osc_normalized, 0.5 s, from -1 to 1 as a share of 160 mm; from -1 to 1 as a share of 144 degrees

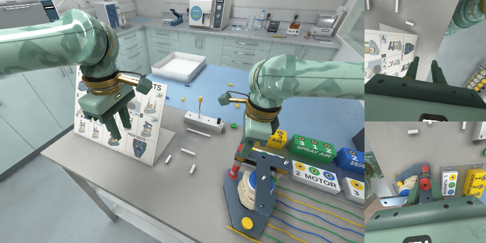R 415 -175 168, 0 1 -100, 96 -29 0, 27. L 425 157 230, 0 0 -100, -93 36 0, 32. Base. Head 0 42. Camera 138 0 515, 74 0 -67, 0 -100 0

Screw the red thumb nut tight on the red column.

[0.006, 0.001, -0.002, -0.006, 0.003, -0.417, 0.60, 0.000, 0.000, 0.000, 0.000, 0.000, 0.000, 0.42, 0.000, 0.000, 0.000, 0.000, 0.000]
